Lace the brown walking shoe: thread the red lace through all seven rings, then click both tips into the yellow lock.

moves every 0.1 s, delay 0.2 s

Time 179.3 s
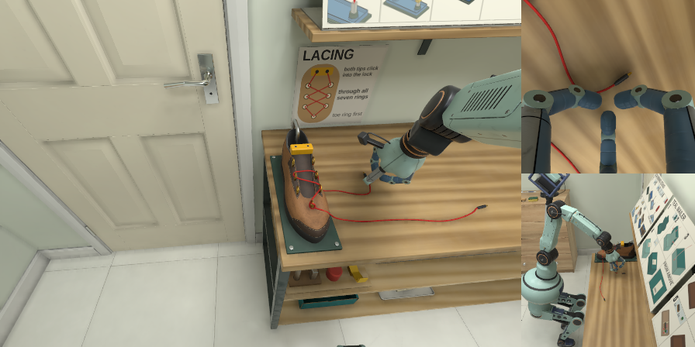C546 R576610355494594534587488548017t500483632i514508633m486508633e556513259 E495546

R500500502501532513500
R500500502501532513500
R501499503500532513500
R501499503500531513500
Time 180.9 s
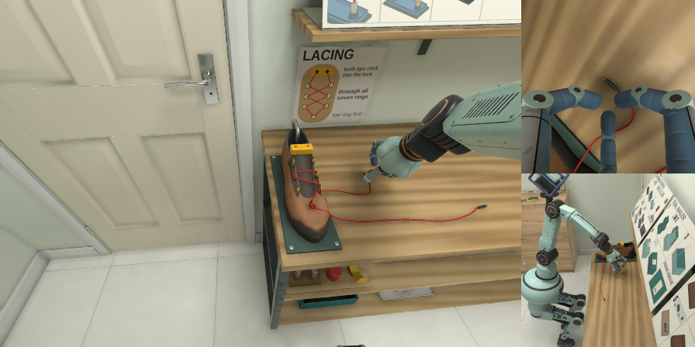C546 R577609359496588547510547413017t500483632i514508633m486508633e555513256 E495546

R500500500500500500500
hold
R500501500
R500509504
R500518508
R500521509
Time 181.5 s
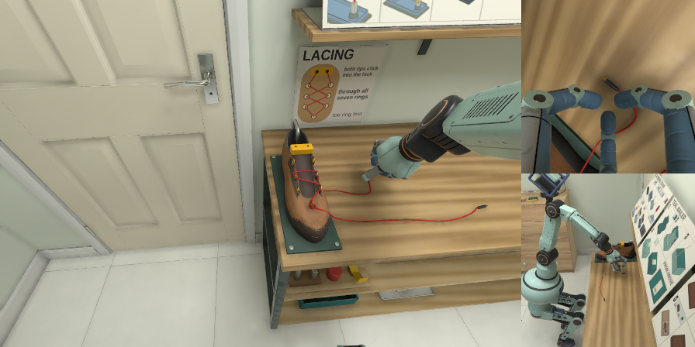C546 R577610360496588548507548412017t500483632i514508633m486508633e555513257 E495546

R500519507
R500516503
R500512501
R500507500
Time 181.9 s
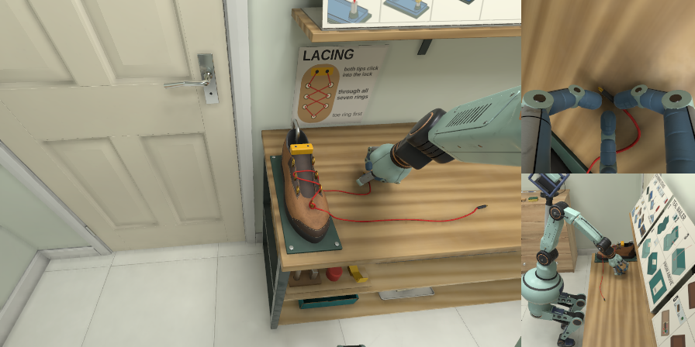C546 R577618363496588547507548412017t500483632i514508633m486508633e557515263 E495546

hold
hold
Rt500505500i496498500m504498500
hold
R500500500i496498500m504498500
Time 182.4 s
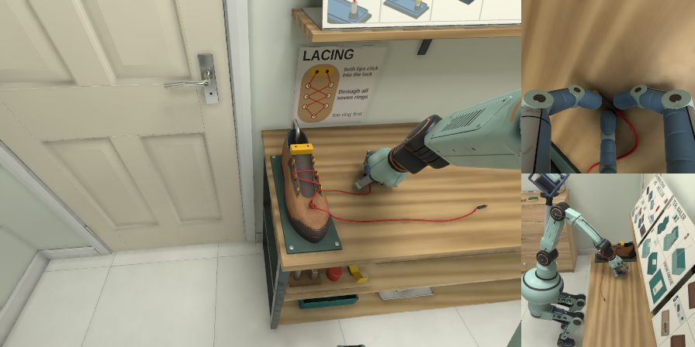C546 R577621363496588548507548412016t500483632i514507632m486508632e557516265 E495546

Rt500504500i496498500m504498500
Rt500504500i496498500m504498500
Ri496498500m504498500
Ri499500500m501500500
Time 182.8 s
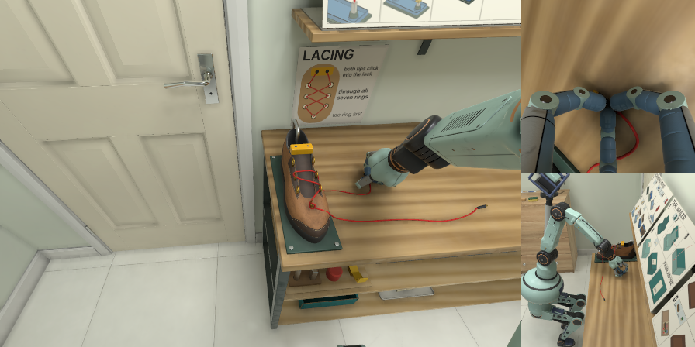C546 R577621363496588547507548412006t500489632i510505632m490506632e557516265 E495546

Rt500500499i497499497m503499497
R500501500t500502498i495497496m505497496
Rt500502499
R500501500
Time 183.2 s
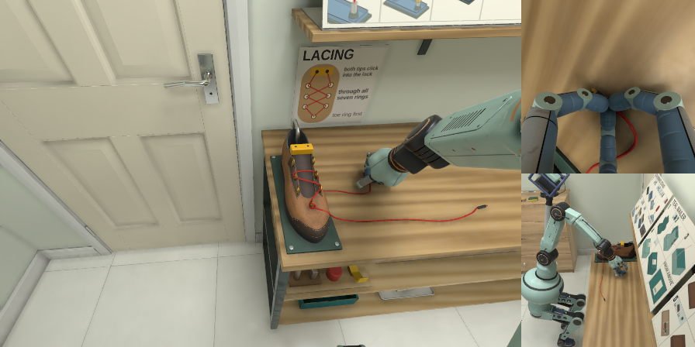C546 R577621363496588548507548412002t500492632i509505633m491505633e557516265 E495546

R500501500i495498497
hold
hold
hold
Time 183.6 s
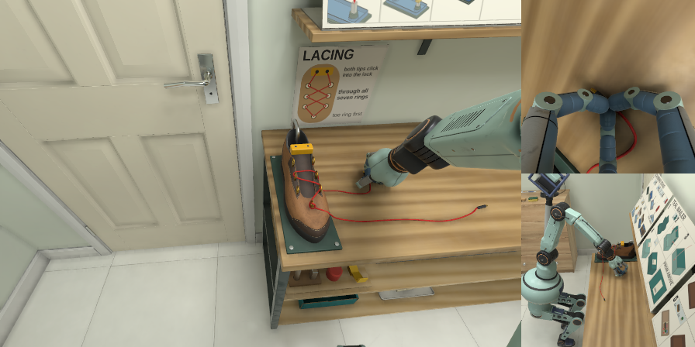C546 R577621363496588548507548412002t500492631i509504633m492504633e558516265 E495546

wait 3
R500498500
R500496500
R499494499500496499500
R498492498500491497500
R495492497499483495500
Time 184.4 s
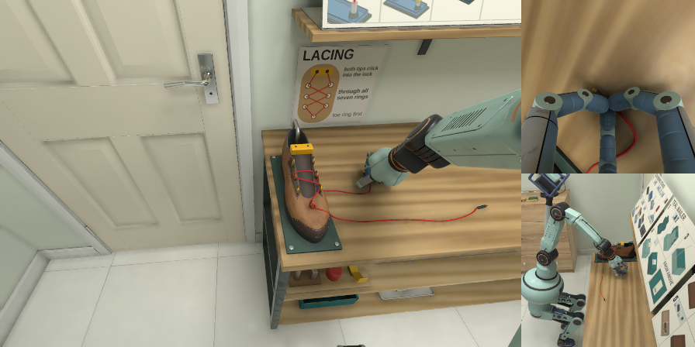C546 R577620363496588548507548412001t500492631i508504633m492504633e557516264 E495546

R493494496499476493500
R493494495499473493500
R493493495498472493500
R492490495499472492500
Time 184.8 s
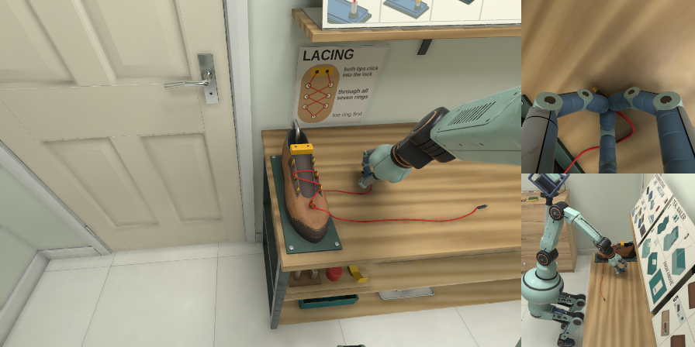C546 R575617362491589545531546417001t500492631i508504633m492504633e557515263 E495546

R492486495499472492500
R491477495500472492500
R490470495500473492500
R490467495501473491500
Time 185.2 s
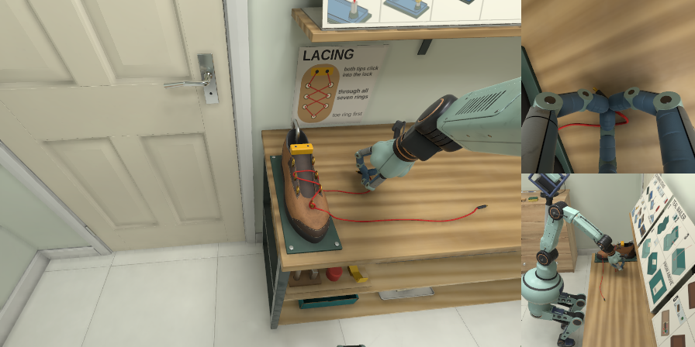C546 R571613359484591538568538437001t500492631i508504633m492504633e557514262 E495546

R490465495501473491500
R489465495501473491500
R489465496501473491500
R489466496500472491500
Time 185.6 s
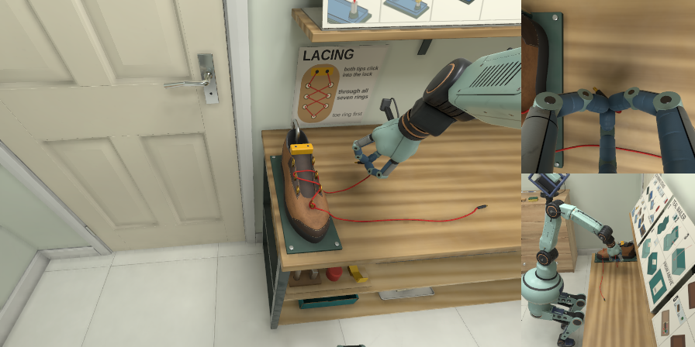C546 R567599357482593532591528470001t500492631i508504633m492504633e555513257 E495546

R490466496500472492500
R490466495501473492500
R490465495501473491500
R489466495501473491500
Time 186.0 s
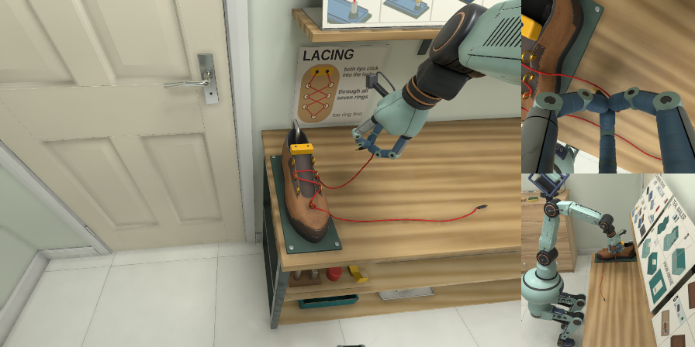C546 R563584355483595526598515511001t500492631i508504633m492504633e554512254 E495546

R489467496501473492500
R488467496501473492500
R487467496501473491500
R485469495501473491500
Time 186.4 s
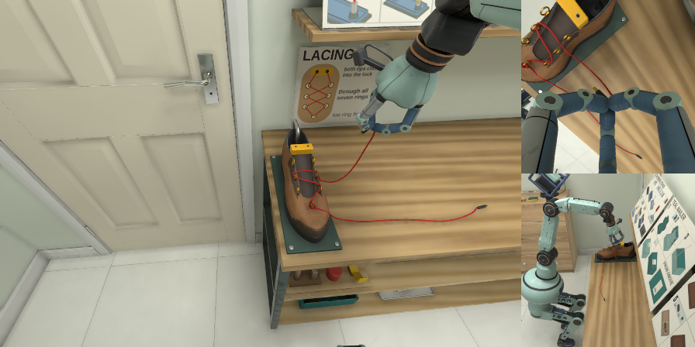C546 R558569352486597522587502550001t500492631i508504633m492504633e553511252 E495546

R483470495502473491500
R482471496502473491500
R480472496502473491500
R478473497503473492500
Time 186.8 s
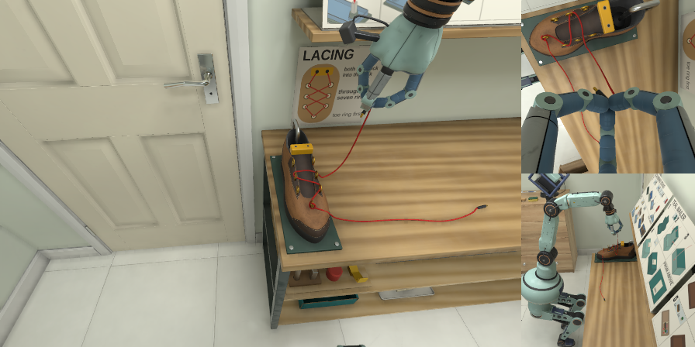C546 R552555350491598519559489580001t500492631i508504633m492504633e553511252 E495546

R475474496504473492500
R473476496504473492500
R472477496504473492500
R471479497504473492500
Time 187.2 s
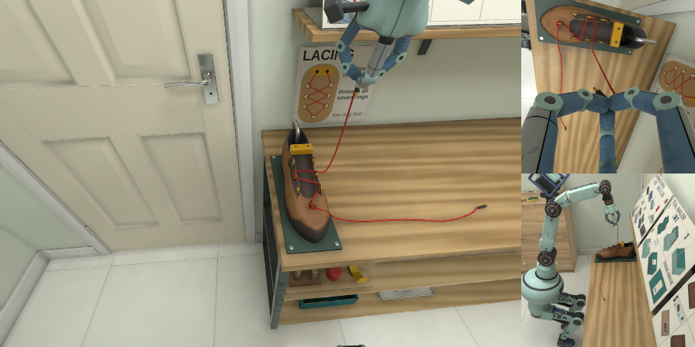C546 R542543349496598521520480596001t500492631i508504633m492504633e552511253 E495546

R469480497505473493500
R469484497504473493500
R470488497504473493500
R472494498503473493500
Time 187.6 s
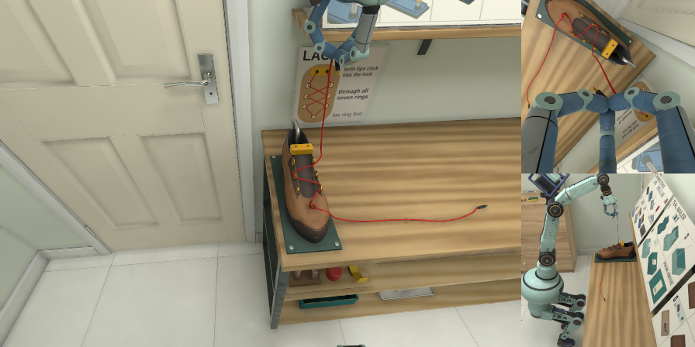C546 R529533347498596527478474594001t500492631i508504633m492504633e550512255 E495546

R473499498502473492500
R474506498502472492500
R475514498501472492500
R478521498500473492500
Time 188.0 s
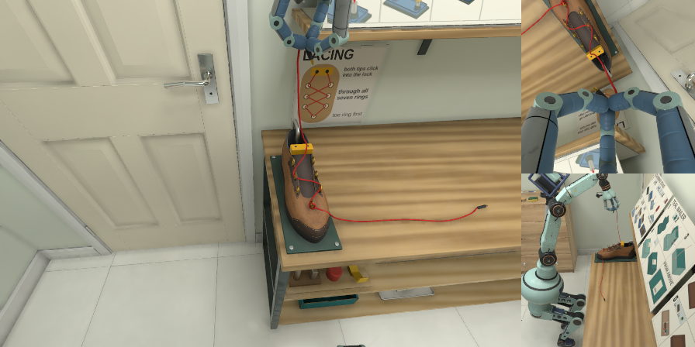C546 R517530346498595531439475575001t500492631i508504633m492504633e548513257 E495546

R479528499499473492500
R480533499498473491500
R481537498498473491500
R482542498498473490500
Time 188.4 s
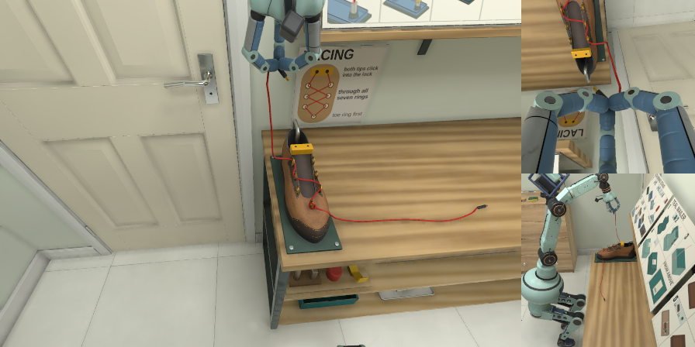C546 R506539345498595530411484543001t500492631i508504633m492504633e547513256 E495546

R485545498500475488500
R490549498505480485500
R497554497511485482500
R508554496516492480500
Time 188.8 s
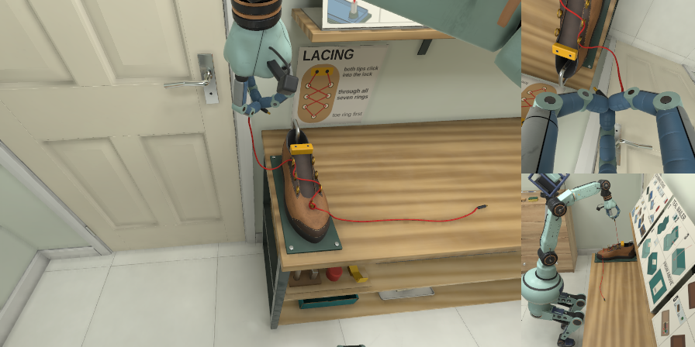C546 R499556344502596528400501506001t500492631i508504633m492504633e546513256 E495546

R518549497518498481500
R525537500515501485500
R529525503510503489500
R533517504505504491500
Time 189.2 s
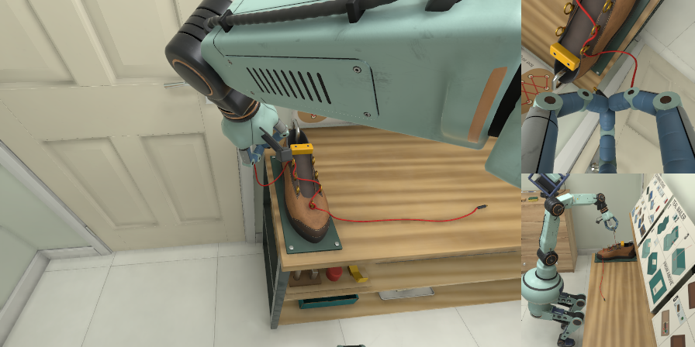C546 R502579344523585548405529494001t500492631i508504633m492504633e548511252 E495546

R534513505502505492500
R529509505502505494500
R521507503501504496500
R512504501
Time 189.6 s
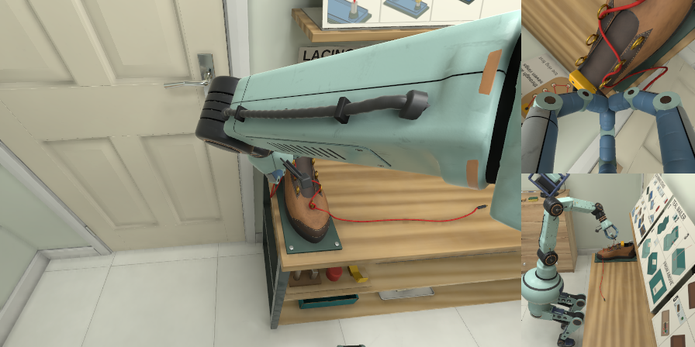C546 R516587345537575554410543502001t500492631i508504633m492504633e549511251 E495546

hold
hold
hold
R503502502499498505500
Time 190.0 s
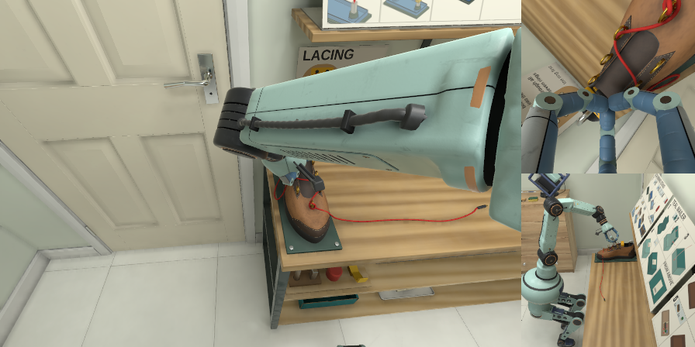C546 R522589346541574554411546506001t500492631i508504633m492504633e550511251 E495546

R506503505498495510500
R508503505498496510500
R508503504498497507500
R508502504
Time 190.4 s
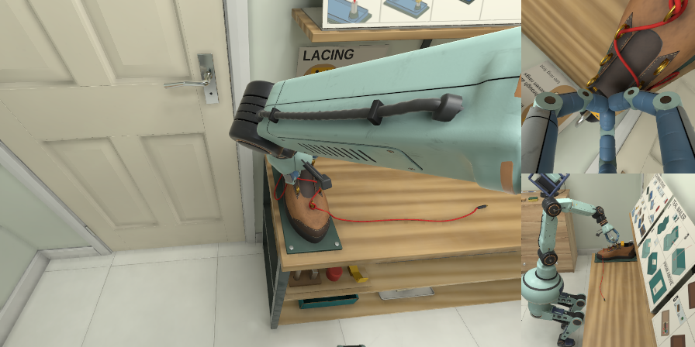C546 R524590348532578554407538501001t500492631i508504633m492504633e551510249 E495546

R508502504
R507502503
R508502503501500499500
R508501502502502495500
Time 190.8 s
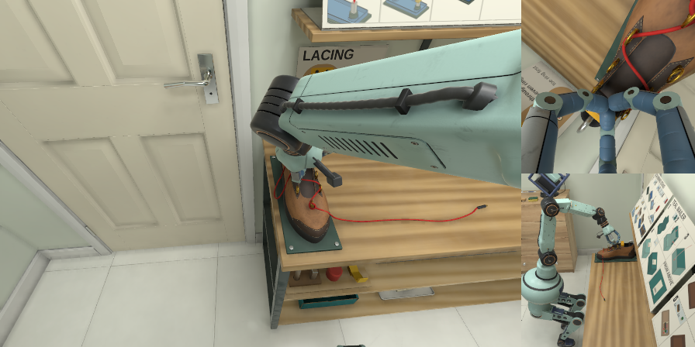C546 R527592349528580553406534499001t500492631i508504633m492504633e553510247 E495546

R507500502503503491500
R504500502503504490500
R503499501503505491500
R502500500501503494500
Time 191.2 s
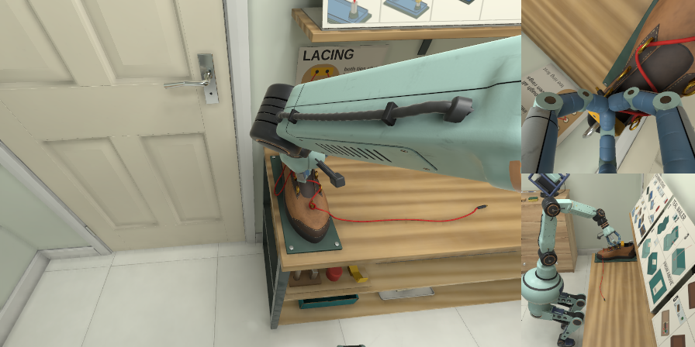C546 R530592350536576555409542502001t500492631i508504633m492504633e552510248 E495546

R501500500
hold
hold
hold
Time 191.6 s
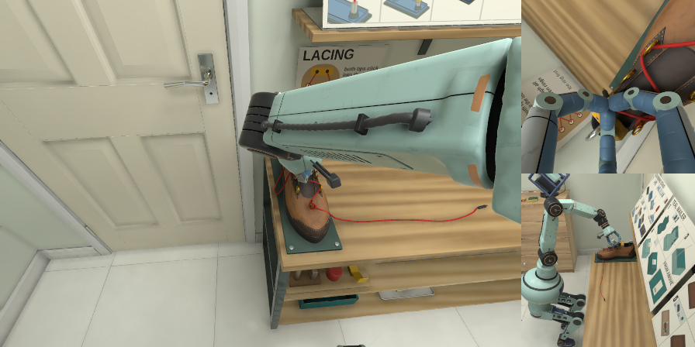C546 R531592351543572554412548506001t500492631i508504633m492504633e550511251 E495546

hold
Rt500499500i497499498m502499498
Rt500498501i500501499m500501499
Rt500497501i501502500m499502500
Ri502502500m499502500
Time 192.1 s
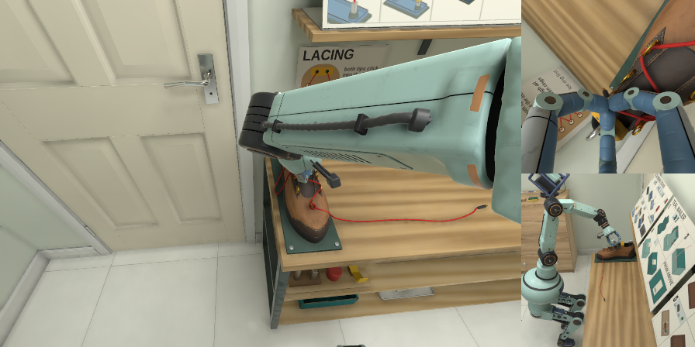C546 R531592351543572554412548506001t500492631i508504633m492504633e550511251 E495546

Rm499501501
Rm499500500
hold
Rt500497500i502501500m497502500
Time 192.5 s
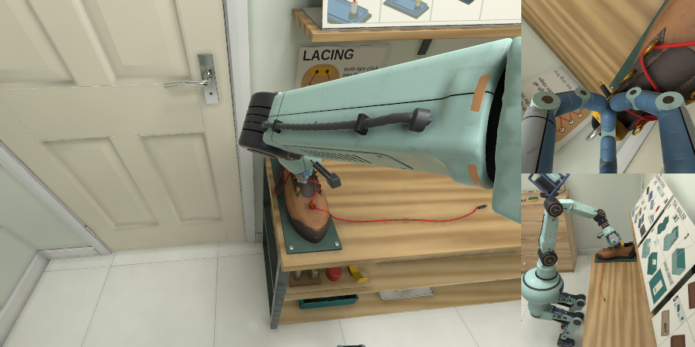C546 R531592351543572554412548506005t500490632i509506633m491506633e550511251 E495546

Rm497502500
Rt500497500
hold
hold
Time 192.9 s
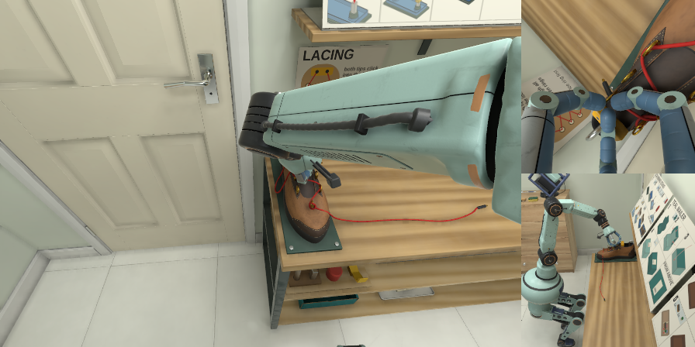C546 R531592351543572554412548506009t500487632i511507633m489507633e550511251 E495546

hold
hold
hold
hold
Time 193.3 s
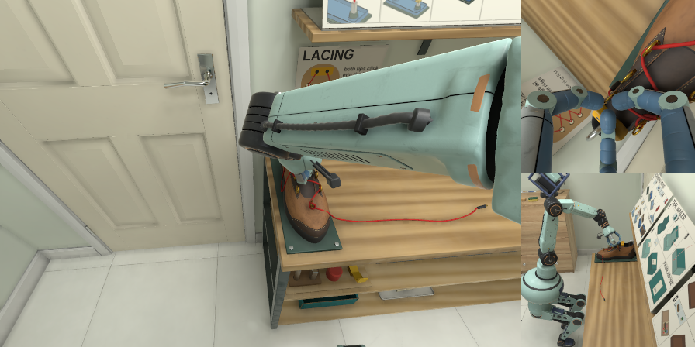C546 R531592351543572554412548506012t500486633i512507633m488507633e550511251 E495546

hold
hold
hold
R502497499497504505500t500499500i501501500m499500500
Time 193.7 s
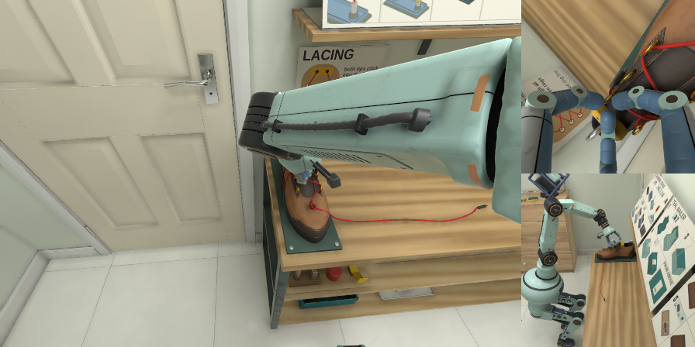C546 R531592351543572554412548506012t500486633i512507633m488507633e550511251 E495546

R503493498493509510500
R505491497490512515500
R505491498489514518500t500499500i502501500m499501500
R507492500489516521500t500499500
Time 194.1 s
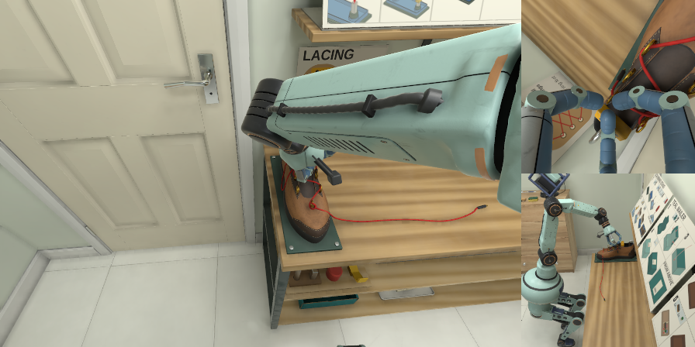C546 R532590350541577548410542510013t500485632i512507633m487507633e550511251 E495546

R508495502489517524500
R509497504489517526500
R509498504490516526500
R509499505491517526500
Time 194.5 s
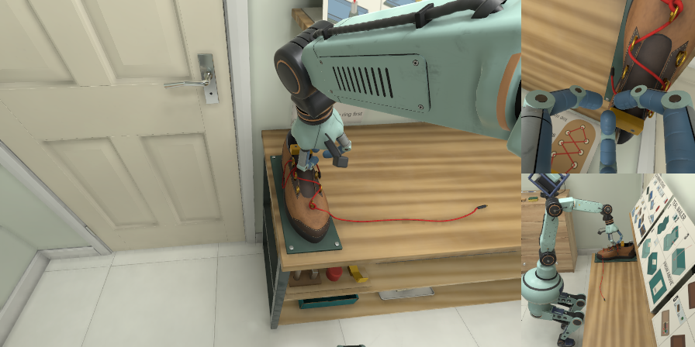C546 R534588349523594526405516527016t500484632i514508633m486508633e551511253 E495546

R509501505490518526500
R508502505489517526500
R507503505488517525500
R507504504486517525500
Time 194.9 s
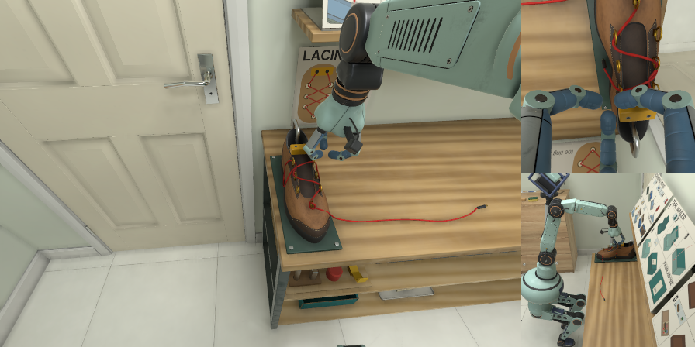C546 R538588351490599509415486551016t500484632i514508633m486508633e552513258 E495546

R507506503485517524500
R506509503483516523500
R504510502481515523500
R504511502480515522500
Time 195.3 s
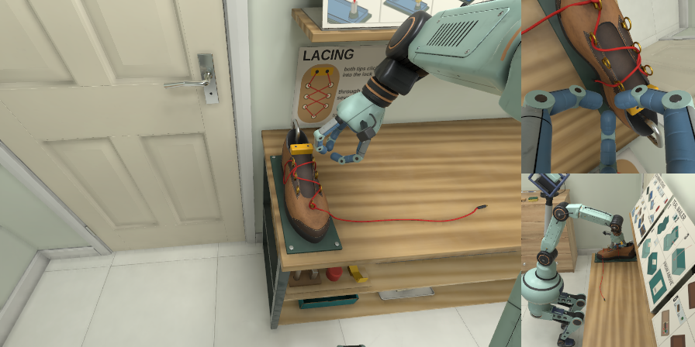C546 R540589352456590497439472575016t500484632i514508633m486508633e556518268 E495546

R503512501480515522500
R503513500480514521500
R503513500480514521500
R503510501484512518500
